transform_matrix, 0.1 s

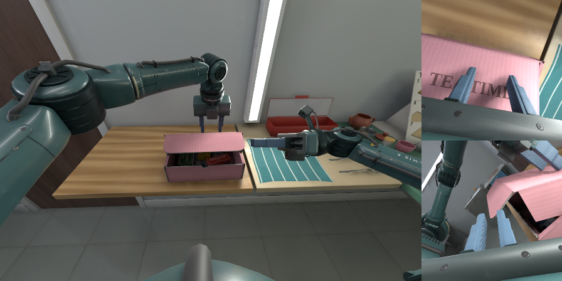R 415 -144 175, 10 99 -4, 80 -10 -59, 18. L 571 -36 122, 17 0 -99, -2 -100 0, 51. Base. Camera 115 -5 421, 79 -5 -61, -6 -100 0
right matrix: 0.589 0.802 0.101 0.415 -0.029 -0.104 0.994 -0.144 0.808 -0.589 -0.038 0.175; gripper: 0.018
left matrix: 0.986 -0.016 0.167 0.571 -0.017 -1.000 0.001 -0.036 0.167 -0.003 -0.986 0.122; gripper: 0.051
base: 0.000 0.000 0.000

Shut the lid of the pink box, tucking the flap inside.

right matrix: 0.367 0.907 0.206 0.406 -0.038 -0.207 0.978 -0.140 0.930 -0.366 -0.041 0.180; gripper: 0.015
left matrix: 0.986 -0.017 0.166 0.570 -0.018 -1.000 0.002 -0.036 0.166 -0.005 -0.986 0.121
